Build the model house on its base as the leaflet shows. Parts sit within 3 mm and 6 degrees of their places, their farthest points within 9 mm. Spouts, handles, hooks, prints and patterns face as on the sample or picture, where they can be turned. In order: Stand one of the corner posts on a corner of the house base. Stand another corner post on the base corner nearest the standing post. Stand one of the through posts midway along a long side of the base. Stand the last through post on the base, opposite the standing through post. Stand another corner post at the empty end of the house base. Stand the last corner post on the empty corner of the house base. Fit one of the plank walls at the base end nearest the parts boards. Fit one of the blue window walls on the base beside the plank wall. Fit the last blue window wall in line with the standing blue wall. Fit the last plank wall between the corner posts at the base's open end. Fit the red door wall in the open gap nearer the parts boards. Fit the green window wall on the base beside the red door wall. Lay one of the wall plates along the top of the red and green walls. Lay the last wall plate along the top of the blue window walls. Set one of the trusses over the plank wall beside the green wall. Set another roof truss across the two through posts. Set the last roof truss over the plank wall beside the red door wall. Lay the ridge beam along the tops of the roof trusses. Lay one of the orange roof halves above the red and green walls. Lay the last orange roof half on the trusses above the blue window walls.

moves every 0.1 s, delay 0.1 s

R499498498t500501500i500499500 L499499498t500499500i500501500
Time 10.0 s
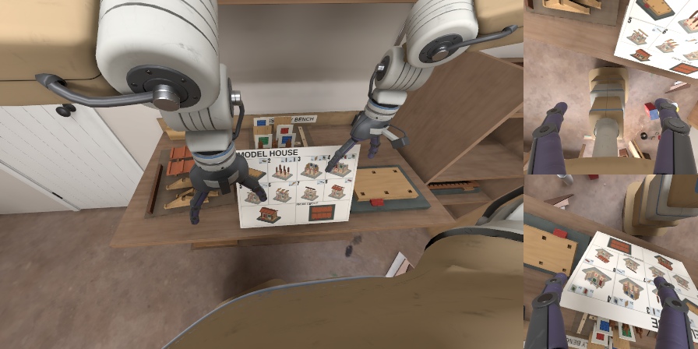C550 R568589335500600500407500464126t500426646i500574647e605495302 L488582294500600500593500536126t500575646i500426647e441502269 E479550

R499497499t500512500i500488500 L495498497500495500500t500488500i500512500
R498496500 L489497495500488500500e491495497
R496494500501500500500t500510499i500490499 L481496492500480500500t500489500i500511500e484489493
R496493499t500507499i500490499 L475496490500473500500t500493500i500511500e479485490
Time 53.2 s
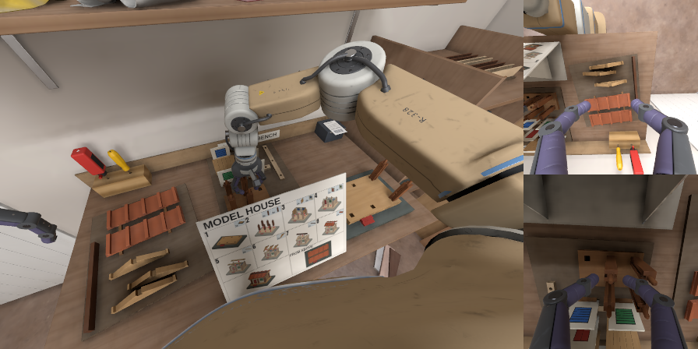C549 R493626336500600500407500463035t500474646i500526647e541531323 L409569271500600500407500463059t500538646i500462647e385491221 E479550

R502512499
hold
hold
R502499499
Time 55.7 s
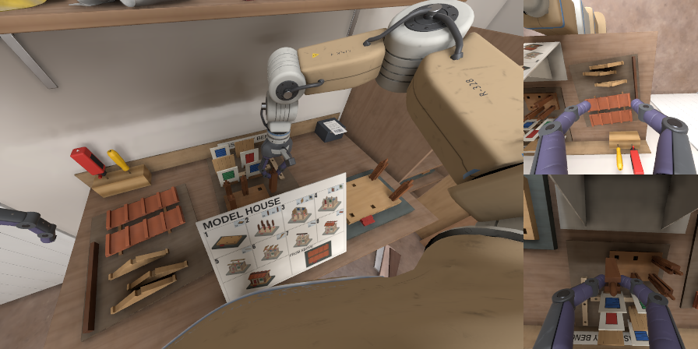C549 R517609342499600500407499464014t500487645i500517646e563520327 L409569271500600500407500463059t500538646i500462647e385491221 E479550

R555493513
R554494512
R555495513
R555496513
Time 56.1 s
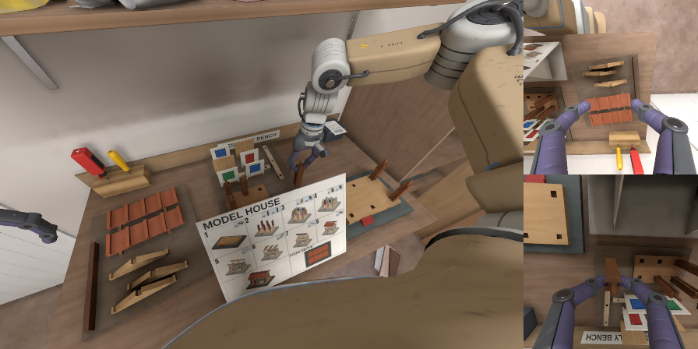C549 R540608348499600500407499464014t500487645i500517646e583519325 L409570271500600500407500463059t500538646i500462647e385491221 E479550

R554497512
R554497512500500499500e529500488
R553497513e524498488
R554497513
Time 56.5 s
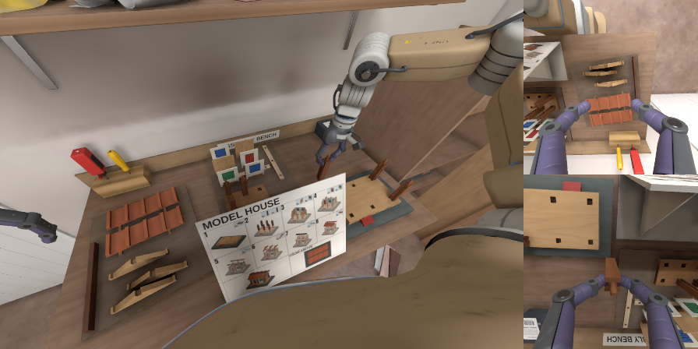C549 R563606354499600499407499464014t500487645i500517646e599519320 L409569271500600500407500463059t500538646i500462647e385491221 E479550

R553498513
R554499512
R551499512
R549499511
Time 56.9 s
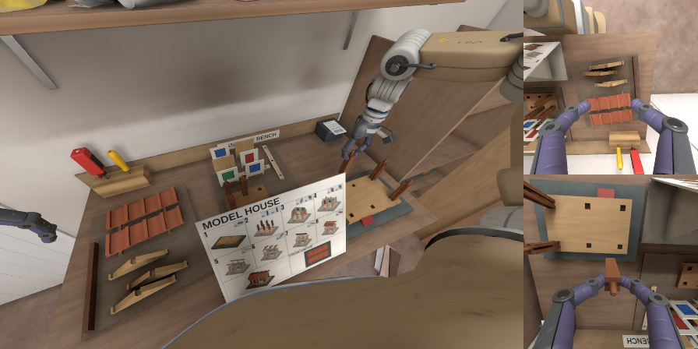C549 R586606360499600499407499464014t500487645i500517646e609520315 L409569271500600500407500463059t500538646i500462647e385491221 E479550

R539498509
R527498506
R514498503
hold
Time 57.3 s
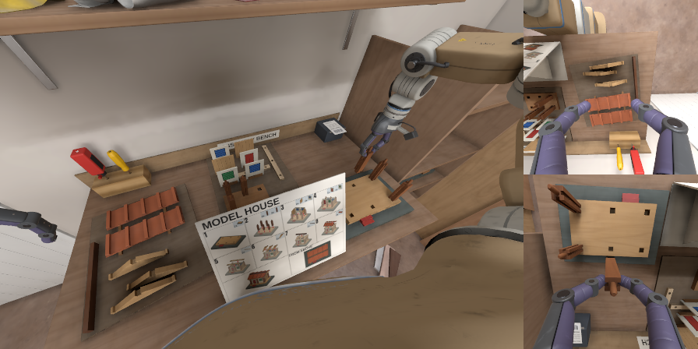C549 R601607364499600499407499464014t500487645i500517646e611522313 L409569271500600500407500463059t500538646i500462647e385491221 E479550

hold
hold
R499498498
B499501500
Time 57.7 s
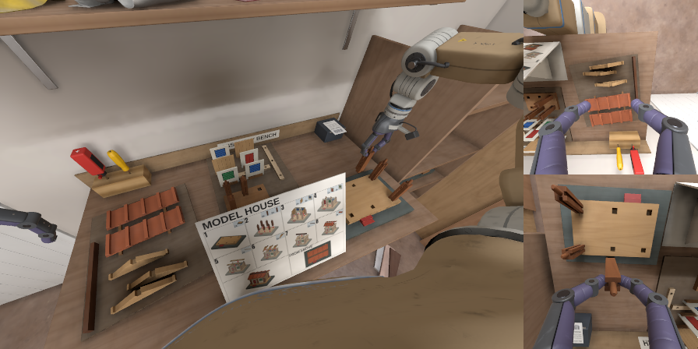C549 R601607364500600499407500464014t500487645i500517646e611522313 L409569271500600500407500463059t500538646i500462647e385491221 E479550

B495507500
B488517499
B480528498
B475535498
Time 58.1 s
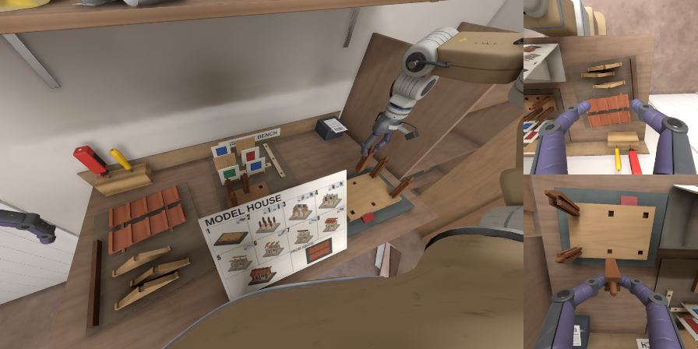C550 R600607363500600499407499464014t500487645i500517646e611522313 L409569270500600500407500463059t500538646i500462647e384491221 E479550

Rt500525487i500460476 B474537498
B478532498
B484523499
B492511500
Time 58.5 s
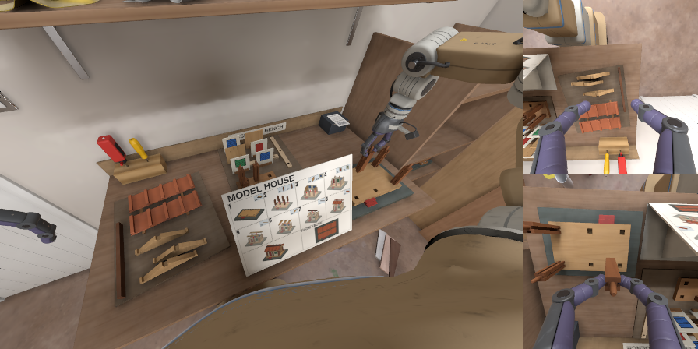C549 R601606365500600500407500464014t500486645i500517646e613522316 L409569271501600501407501463059t500538646i500462647e386491224 E479550

hold
hold
hold
hold
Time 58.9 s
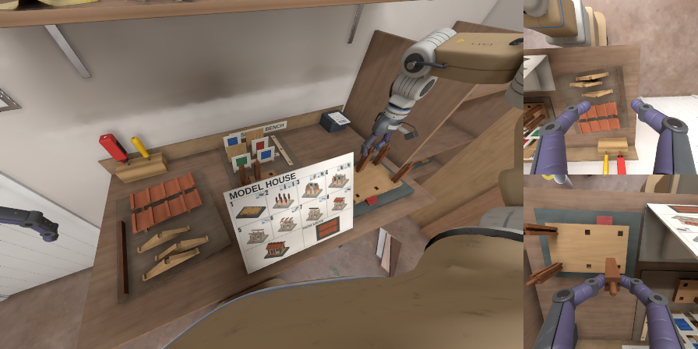C550 R601607364500600499407500464014t500486645i500517646e610522313 L409569271500600500407500463059t500538646i500462647e385491221 E479550

hold
hold
hold
hold
